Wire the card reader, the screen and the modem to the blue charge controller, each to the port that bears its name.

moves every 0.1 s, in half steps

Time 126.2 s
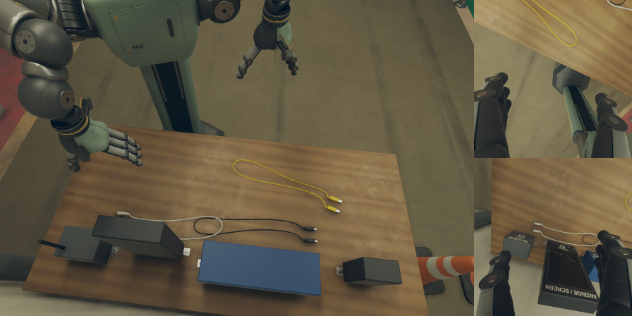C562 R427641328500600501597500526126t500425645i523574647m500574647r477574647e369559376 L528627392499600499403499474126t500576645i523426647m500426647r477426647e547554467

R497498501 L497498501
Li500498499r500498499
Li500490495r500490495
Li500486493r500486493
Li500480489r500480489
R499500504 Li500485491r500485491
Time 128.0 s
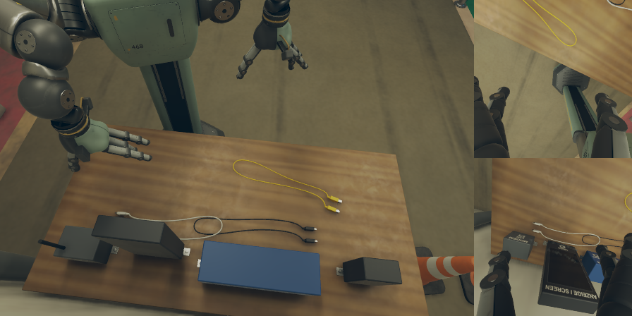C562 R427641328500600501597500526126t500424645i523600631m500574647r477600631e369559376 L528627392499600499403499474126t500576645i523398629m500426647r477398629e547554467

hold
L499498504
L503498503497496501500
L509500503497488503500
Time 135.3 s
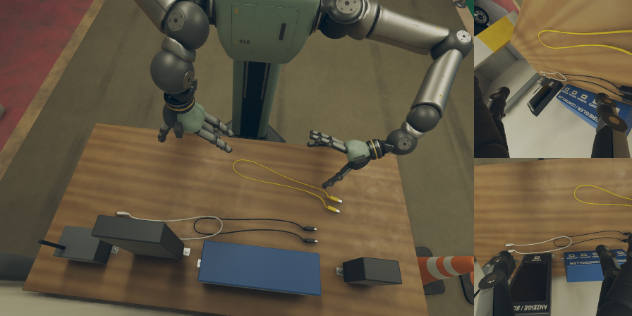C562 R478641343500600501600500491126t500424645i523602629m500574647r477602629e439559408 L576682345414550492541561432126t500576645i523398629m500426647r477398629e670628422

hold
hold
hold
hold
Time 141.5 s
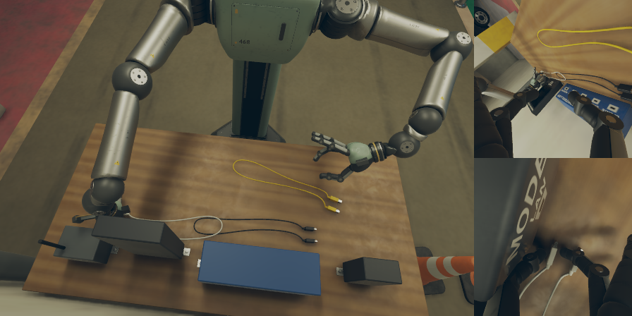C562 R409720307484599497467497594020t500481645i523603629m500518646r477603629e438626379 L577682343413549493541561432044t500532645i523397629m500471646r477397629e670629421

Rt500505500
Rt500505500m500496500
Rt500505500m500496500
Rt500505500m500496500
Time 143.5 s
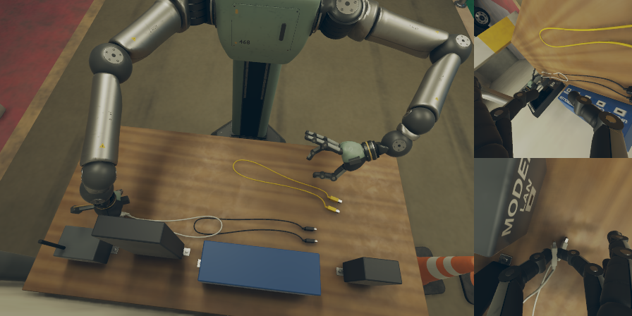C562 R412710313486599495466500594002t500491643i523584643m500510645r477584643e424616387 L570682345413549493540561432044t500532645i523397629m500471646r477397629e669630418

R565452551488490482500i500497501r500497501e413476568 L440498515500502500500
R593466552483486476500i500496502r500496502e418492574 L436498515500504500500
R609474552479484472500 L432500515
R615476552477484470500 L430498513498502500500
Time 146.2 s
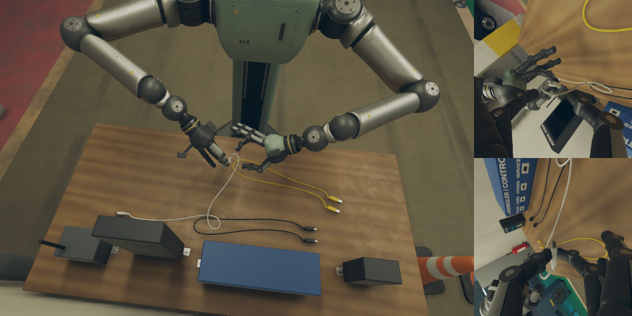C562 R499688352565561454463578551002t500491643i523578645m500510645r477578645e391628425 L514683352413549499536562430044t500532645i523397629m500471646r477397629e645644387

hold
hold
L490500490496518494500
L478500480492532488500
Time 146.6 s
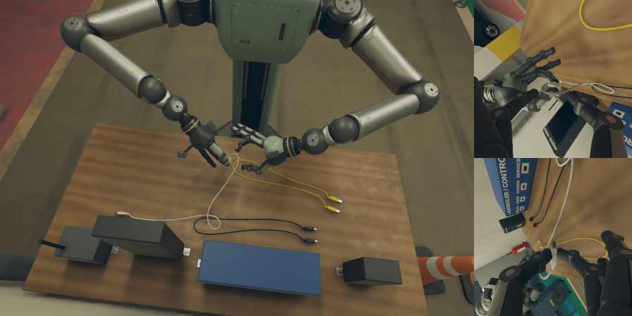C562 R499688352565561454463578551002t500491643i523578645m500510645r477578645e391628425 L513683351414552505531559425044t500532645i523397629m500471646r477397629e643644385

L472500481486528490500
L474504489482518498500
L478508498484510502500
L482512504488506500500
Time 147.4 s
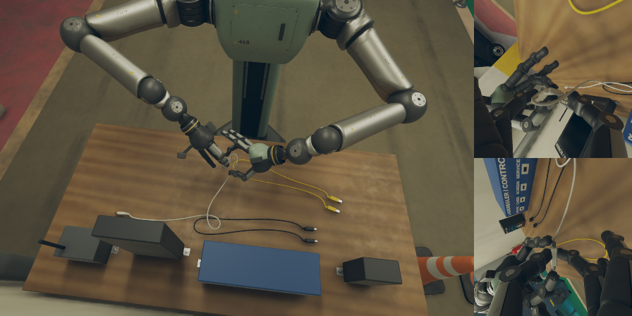C562 R499688351565561454463578551002t500491643i523578645m500510645r477578645e391628425 L504688349417555510524551417044t500532645i523397629m500471646r477397629e632644377

L504506508522486498500
L508506510526484497500
L506504506518488498500
L502500504
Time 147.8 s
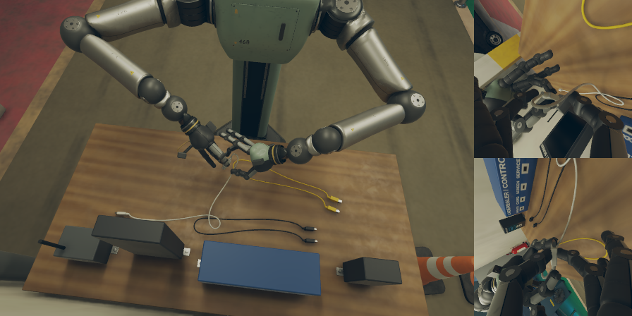C562 R499688352565561454463578551002t500491643i523578645m500510645r477578645e391628425 L505690350417555510532562428044t500532645i523397629m500471646r477397629e633646378

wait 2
Lt500498500m500501500
Lt500495500m500505500
Lt500491500m500508500
Lt500489500m500511500
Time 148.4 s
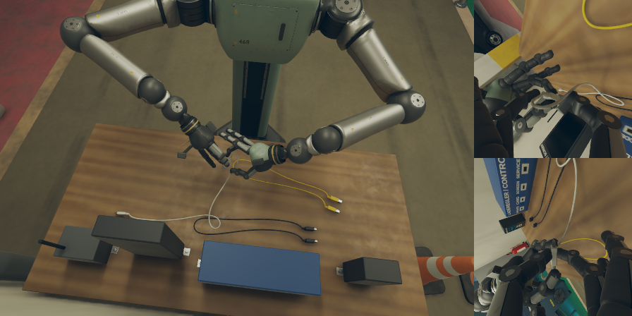C562 R499688351565561454463578551002t500491643i523578645m500510645r477578645e391628425 L505690350417555510532562428036t500529645i523397629m500474646r477397629e633646378

Rt500530481m500452458 Lt500488500m500512500
Lt500488500m500505500
Lt500491497i500502502m500515495r500502502
R502496504 Lt500479490i500506505m500535482r500506505
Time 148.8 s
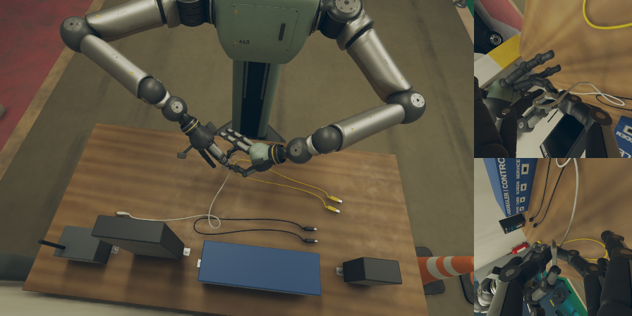C562 R499688351565561454463578551002t500491643i523578645m500510645r477578645e391628425 L505690351417554510532562428018t500516645i523397629m500481647r477397629e633646378

Lt500469481i500506505m500550466r500506505
Lt500469480i500506505m500550462r500506505
Li500506505r500506505
Lt500473482i500506505r500506505
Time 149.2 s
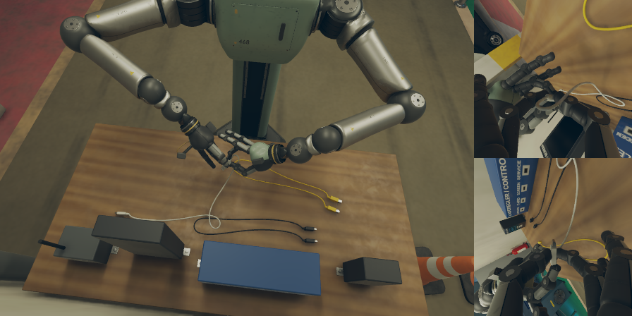C562 R499688351565561454464578551002t500491643i523578645m500510645r477578645e391628425 L505690351417555511531562428006t500510641i523404635m500486645r477404635e633646378

Lt500473483i500507505r500507505
hold
hold
L502498502500500500500i500503502r500503502
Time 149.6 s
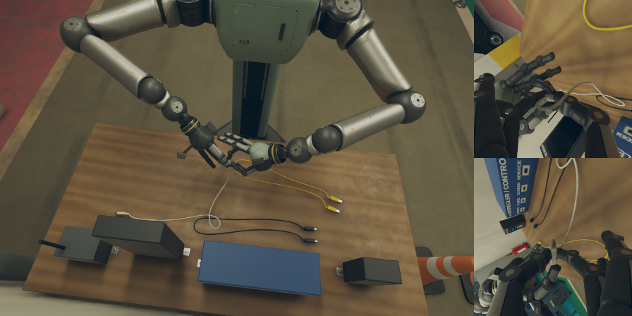C562 R499688351565561454464578551002t500491643i523578645m500510645r477578645e391628425 L505690351417555511531562428006t500510641i523411640m500486645r477411640e633646378

hold
hold
hold
L502498502
hold
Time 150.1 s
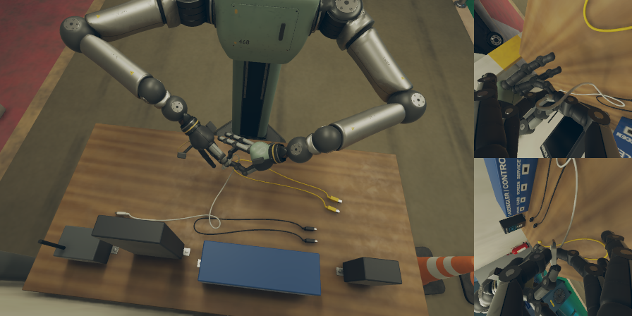C562 R499688351565560454463578551002t500491643i523578645m500510645r477578645e391628425 L505690351417555511531562428006t500510641i523413641m500487645r477413641e633646378

hold
hold
hold
L502498502
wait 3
Lt500475484i500499499m500545466r500499499
Lt500487493i500494496m500531482r500494496
Lt500505501i500488491m500505497r500488491
Lt500514504i500487490m500491502r500487490
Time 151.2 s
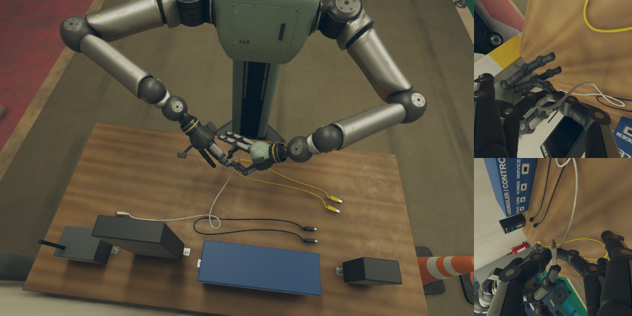C562 R499688351565561454463578551002t500491643i523578645m500510645r477578645e391628425 L505689352417555511531562428007t500511641i523408638m500486645r477408638e633646378

Lt500515504i500489491m500489502r500489491
Lt500515504m500489502
Lt500507501
Lt500502500m500499500
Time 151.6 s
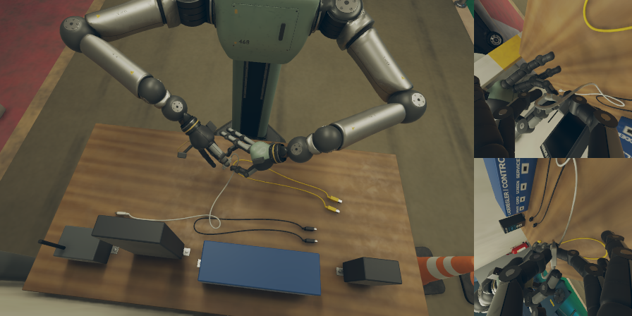C562 R499688352565561454463578551002t500491643i523578645m500510645r477578645e391628425 L505690351417555510532562428033t500526645i523398630m500475647r477398630e633646378

L498500500
L490502492498504504500t500499500m500502500
L490504488
L498504492m500501500
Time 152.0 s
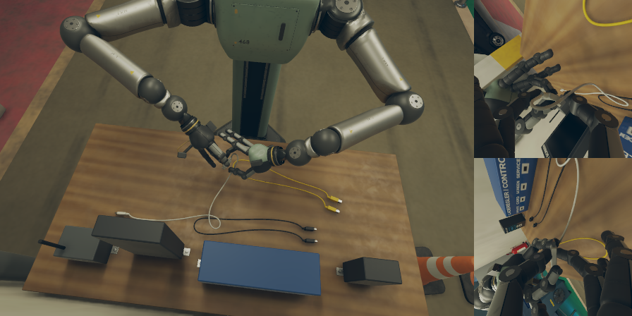C562 R499688352565561454463578551002t500491643i523578645m500510645r477578645e391628425 L504690350416553512529562427031t500525645i523398629m500476647r477398629e631647377

L506502498500498500500
L510502500502496498500
L512504500502494496500m500503499
L512504498500494496500
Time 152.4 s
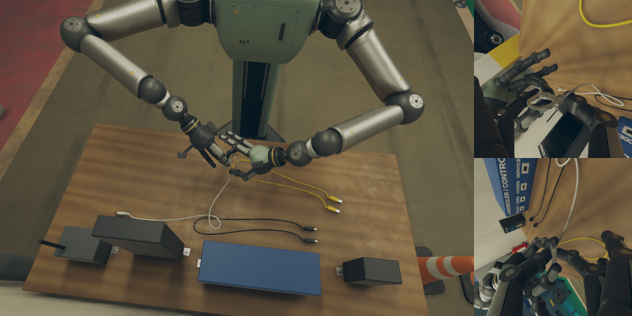C562 R499688352565561454463578551002t500491643i523578645m500510645r477578645e391628425 L505691349417554510532562428034t500525645i523398629m500473648r477398629e632647378

L510502500502496496500m500506498
L506502500m500508498
L502498504500498500500
L498492510m500510497
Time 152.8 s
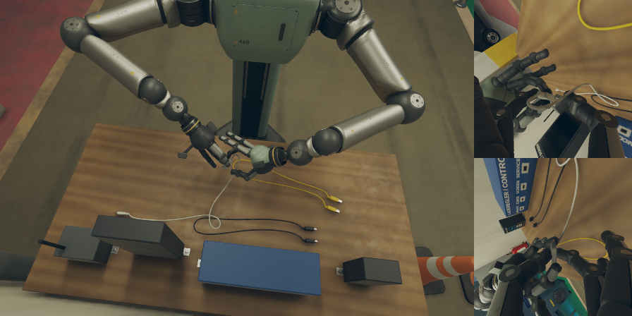C562 R500688351565561454463578551002t500491644i523578645m500510645r477578645e391628425 L505691349417555508534562430035t500525645i523398629m500472648r477398629e633647378

L496488514m500510497
Lm500509497
Rm500452457 L500496504m500507498
hold
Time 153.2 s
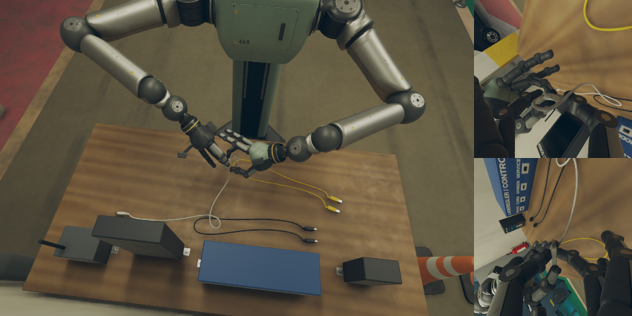C562 R499688351565561454463578551002t500491643i523578645m500510645r477578645e391628425 L505690351417555508535562430029t500525645i523398629m500479646r477398629e633646378

hold
Rt500529482m500454460 L496500498498506504500
Rt500524487i500499501m500459469r500499501 L492500496498512508500m500504499
Rt500518491m500465476 L496502494
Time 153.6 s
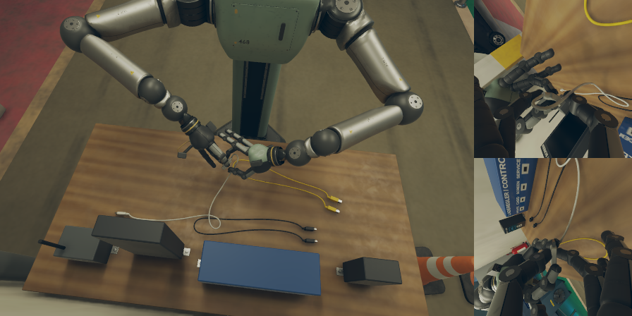C562 R499688351565561454463578551002t500490644i523578645m500510645r477578645e391628425 L503690350416553512529563428028t500525645i523398629m500479646r477398629e631647377

Rt500514494m500470482 L504504496500500500500m500503500
Rt500512495m500474484 L508502500500496498500
Rt500511495m500476486 L510502500502494496500m500503500
Rt500510496i500500499m500478488r500500499 L510502500502494496500
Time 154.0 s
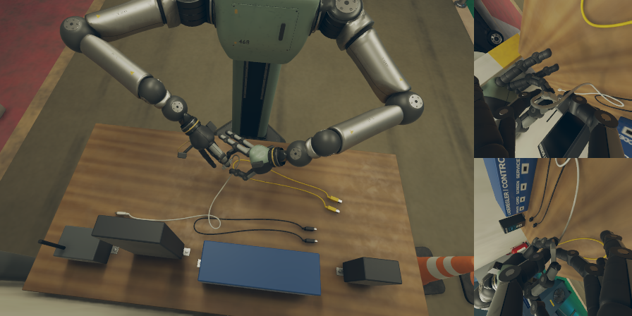C562 R499688352565561454463578551003t500489645i523577646m500510646r477577646e391628425 L505691349417554510532563429031t500525645i523398629m500477647r477398629e632647378

Rt500509496m500479489 L510502500502494496500m500504499
Ri500501499m500480489r500501499
Rt500509496m500481490
Rm500483491
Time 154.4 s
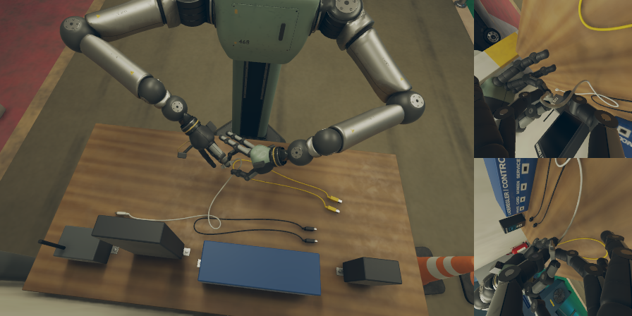C562 R499688351565561454463578551004t500488645i523577645m500509645r477577645e391628425 L506691349417555509534563430029t500525645i523398629m500478647r477398629e633647378

Rt500509497m500484492 Lm500503499
hold
Rt500510496
Rm500485493 Lm500502499
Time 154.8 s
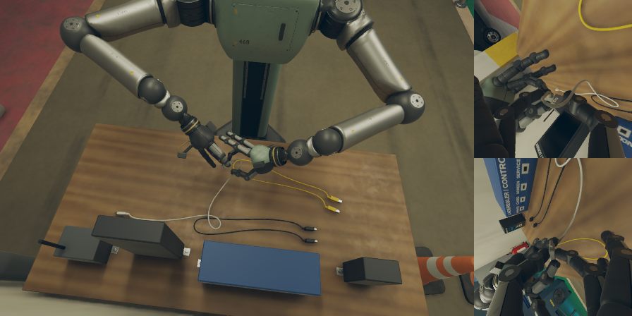C562 R499688351565561454463578551004t500487645i523577645m500509645r477577645e391628425 L506691349417555509534563430029t500525645i523398629m500478646r477398629e633647378

hold
hold
Lm500501500
hold
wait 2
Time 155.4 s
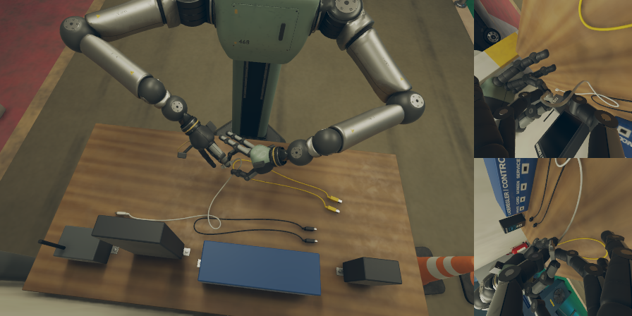C562 R499688352565561454463578551004t500487645i523577645m500509645r477577645e391628425 L506691349417555509534563430030t500525645i523398629m500478646r477398629e633647378

hold
hold
Lm500501500
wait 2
Rm500486494
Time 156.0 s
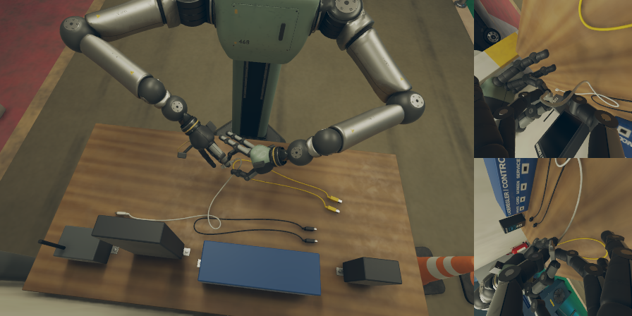C562 R499688352565561454463578551004t500487645i523577645m500509645r477577645e391628425 L506691349417555509534563430030t500525645i523398629m500477647r477398629e633647378

hold
Lm500501499
hold
hold
hold
hold
hold
hold
hold
Lm500502500
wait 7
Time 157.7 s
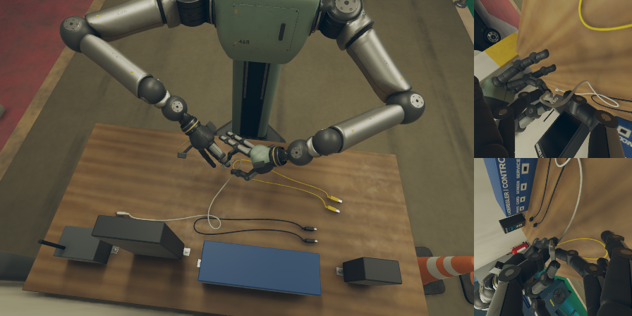C562 R499688352565561454463578551004t500488645i523577645m500509645r477577645e391628425 L506691349417555509534563430030t500525645i523398629m500477646r477398629e633647378

Rt500511495m500487494 Lm500501500
hold
hold
L502498504498498506500m500502500
L500496506498498512500
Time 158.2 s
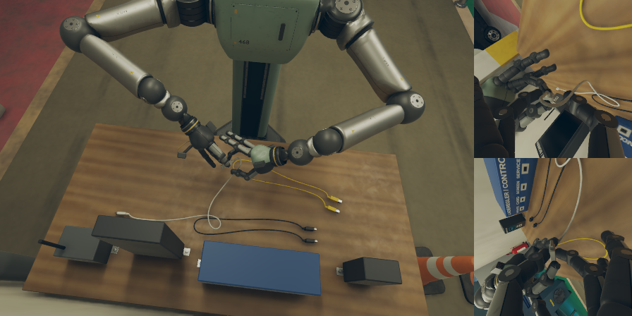C562 R499688352565561454463578551004t500488645i523577645m500509645r477577645e391628425 L506691349415553508533563430030t500525645i523398629m500477647r477398629e633647379

L500494506498498518500
L500496506496498520500m500501500
L500496506496498516500m500499500
L498496506498500510500
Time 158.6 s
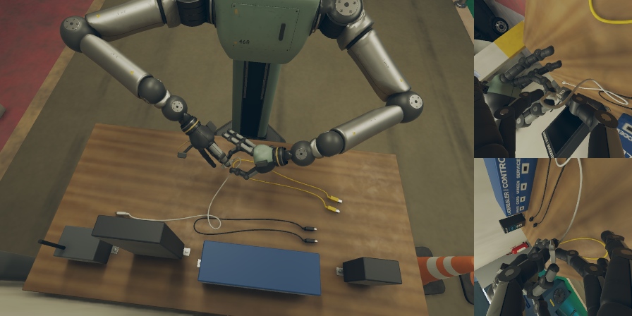C562 R499688352565561454463578551004t500488645i523577645m500509645r477577645e391628425 L505690350410542506526566429029t500525645i523398629m500478647r477398629e637652383

L500498502500500506500
hold
L502498502
hold
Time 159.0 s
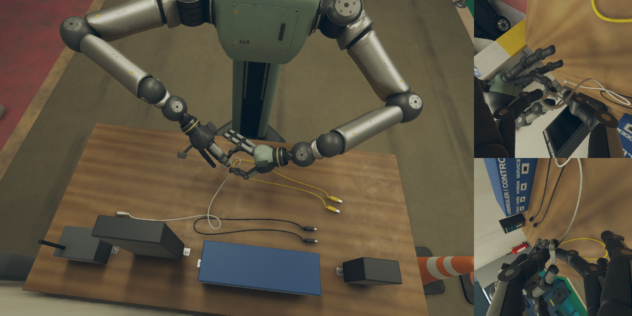C562 R499688352565561454463578551004t500488645i523577645m500509645r477577645e391628425 L505690350409541506525566429030t500525645i523398629m500477647r477398629e637653384

Lt500499500m500501500
Lt500495500m500505500
Lt500492500m500508500
Lt500489500m500505500
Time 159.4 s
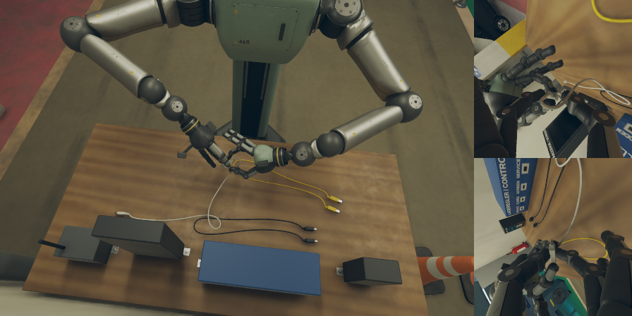C562 R499688352565561454463578551004t500488645i523577645m500509645r477577645e391628425 L505690350409541506525566429023t500522645i523398629m500481647r477398629e637653384

Lt500494500m500506500
Lt500494500m500501500
Lt500494497i500501501m500511496r500501501
Lt500485493i500504503m500525488r500504503
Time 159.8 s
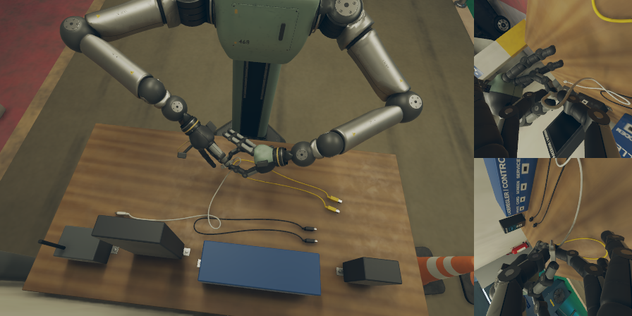C562 R499688352565561454463578551004t500488645i523577645m500509645r477577645e391628425 L505690350409541506525566429012t500515645i523398630m500484647r477398630e637653384

Lt500478488i500506505m500536480r500506505
Lt500478489i500506505m500535480r500506505
Lt500478489i500506505m500535480r500506505
Rt500511495m500488495 Li500506505r500506505
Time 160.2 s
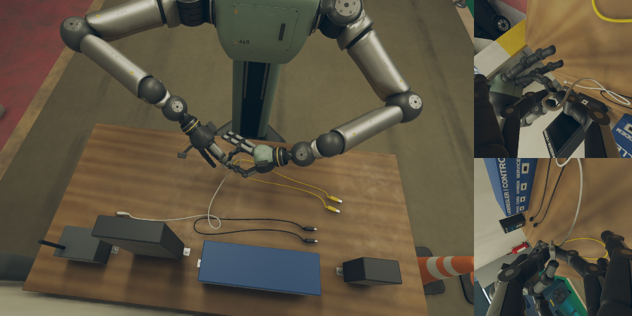C562 R499688352565561454463578551004t500488645i523577645m500509645r477577645e391628425 L505690350409541506525566429009t500513644i523405635m500486646r477405635e637653384

Li500507505r500507505
Rt500510495m500489495 Lt500479489i500506504m500534481r500506504
Rt500505498m500495498
Rt500499500m500499500 Li500504502r500504502
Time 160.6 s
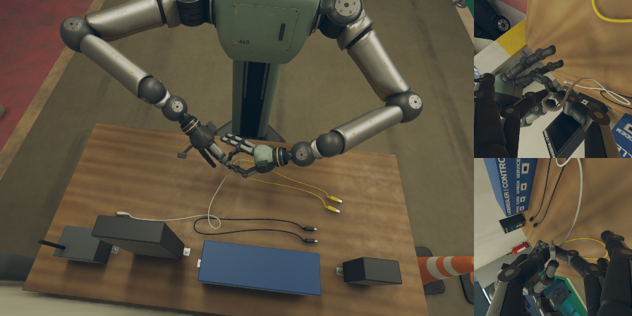C562 R499688352565561454463578551005t500488645i523577645m500510646r477577645e391628425 L505690350409541506525566429009t500513644i523412640m500486646r477412640e637653384

Rm500501500 Li500504502m500533481r500504502
Rt500499500 Li500504502r500504502
Rt500499500 Lt500480490i500505502r500505503
Rt500498500i500502499m500502500r500502499
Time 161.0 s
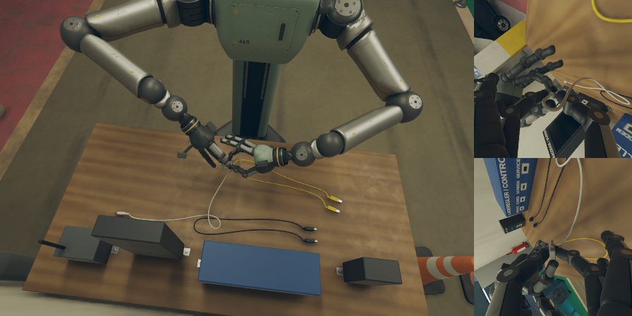C562 R499688352565561454463578551008t500486645i523577645m500511646r477577645e391628425 L505690350409541506525566429009t500514644i523417643m500486646r477417643e637653384

Rt500493500i500506497m500506500r500506497 Li500505502m500533482r500504502
Ri500515492m500507500r500515492 Li500504502r500502501
Ri500517491r500517491
Ri500513492m500503501r500513492
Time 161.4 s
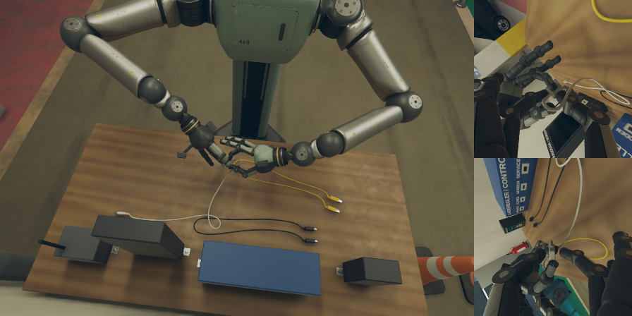C562 R499688352565561454463578551020t500480645i523593637m500518646r477593637e391628425 L505690350409541506525566429009t500514644i523422645m500486646r477419644e637653384

Ri500511492r500511492
Ri500505496m500501501r500505496
R488486510
R469468525i500504496r500504496
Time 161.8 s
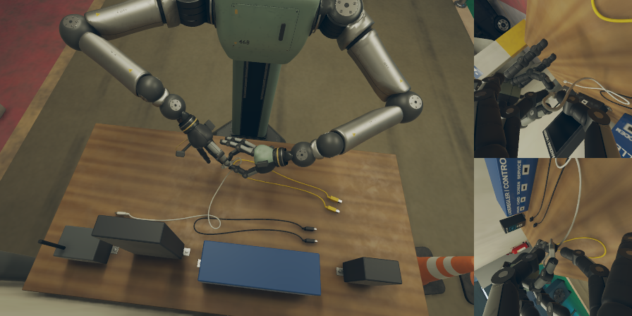C562 R497686353565561454463578551022t500479645i523599632m500519647r477599632e390627427 L505690350409541506525566429009t500514644i523422645m500486646r477419644e637653384

R451444533500500502500i500503497r500503497 L514500500498496496500
R439424531502502504500i500503497r500503497 L534502495496488492500
R442412519502504510500 L550504477492476484500
R456406501504504514500 L559508453487466476500
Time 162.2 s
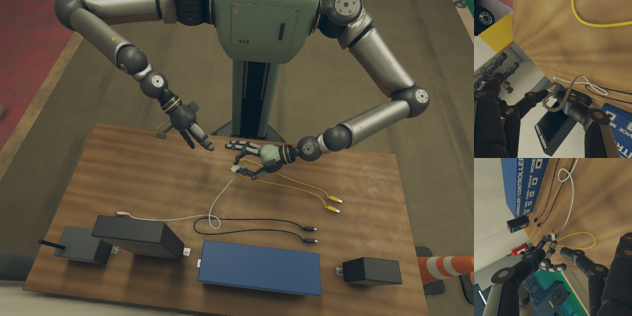C562 R484670358561564454460575553022t500479645i523599632m500519647r477599632e385621441 L513691346413549492540560431009t500514644i523422645m500486646r477419644e642651387

R499430470506506516500 L563508439485462472500
R553466443506506518500e541454377 L561510435483460472500e514470502
R589492428504506518500e567454345 L561512433483458472500
R595502430504506516500e583458354 L563510435485458472500
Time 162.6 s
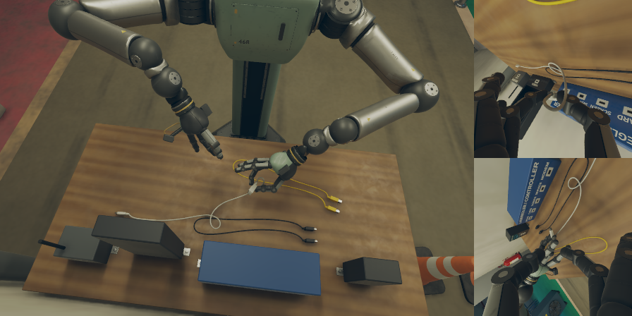C562 R495664345550573454454568558022t500479645i523599632m500519647r477599632e393613421 L527694330432563462571541442009t500514644i523422645m500486646r477419644e646645388

R595504436502506514500 L561508441485460472500
R593504438502506514500 L557508441483460472500
R591506438502506514500 L555510439483458472500
R593506434502506514500 L555512433485458470500
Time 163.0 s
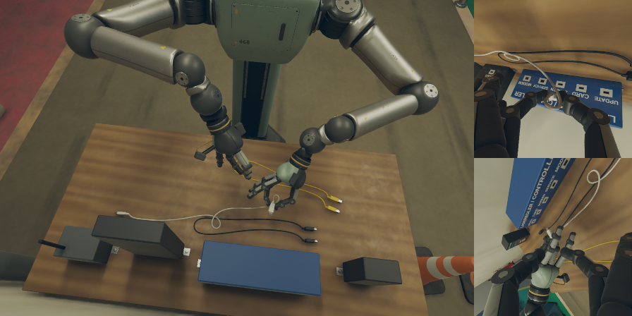C562 R516666331540579455450561561022t500479645i523599632m500519647r477599632e415606395 L540697315462568437592518464009t500514644i523422645m500486646r477419644e643643384

R595506434502506514500e628472421 L544526427487466476500
R591506436502506514500 L526540421492476484500
R577504446502506512500 L513542434496486490500
R557502461502504508500 L501534452
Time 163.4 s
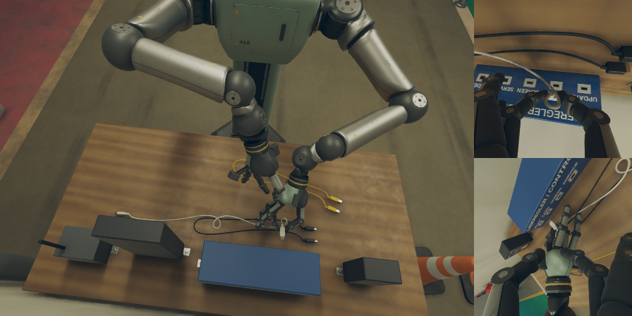C562 R534668317531584456447554565022t500479645i523599632m500519647r477599632e443601380 L547705299480568429597506478009t500514644i523422645m500486646r477419644e634646379

R532500479500502506500 L495520474
L494506492498500500500
hold
hold
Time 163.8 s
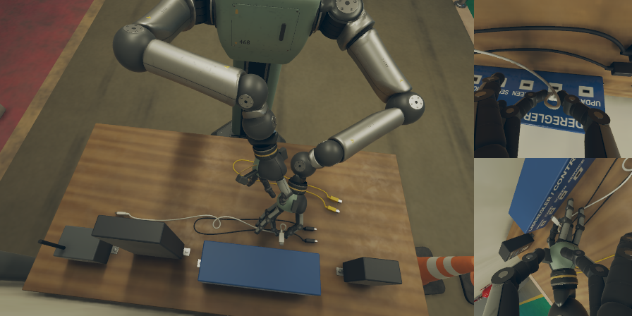C562 R537668315528585455446553566022t500479645i523599632m500519647r477599632e450600378 L546707297480567429597506478009t500514644i523422645m500486646r477419644e632647378

hold
L500500502
R500498502
hold
hold
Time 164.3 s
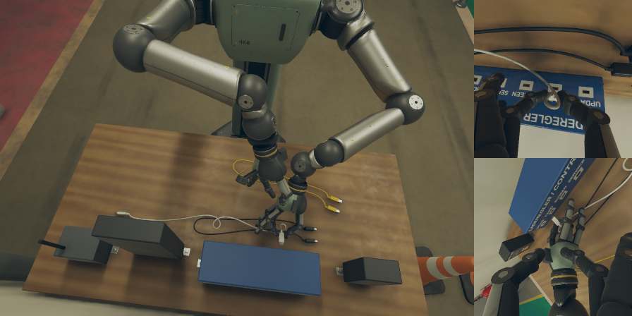C562 R537668315529585455446553566022t500479645i523599632m500519647r477599632e450600378 L546707297480567429597506478009t500514644i523422645m500486646r477419644e633647378

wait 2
R496498502 L496496504
hold
L496498502
hold
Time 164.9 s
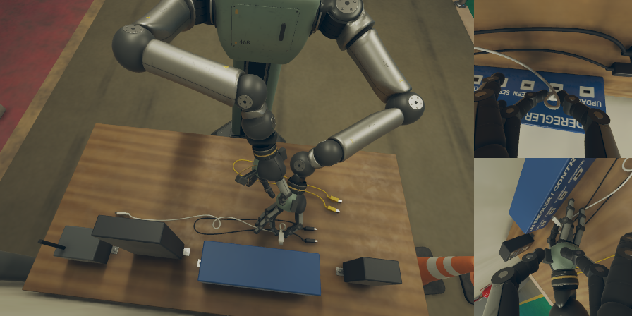C562 R536668315529585455446553565022t500479645i523599632m500519647r477599632e449600379 L546707297480567429597506478009t500514644i523422645m500486646r477419644e632647378

hold
L500504500t500476487m500537477
L500510498t500469480m500547465
L500516498502502500500t500468479m500548463
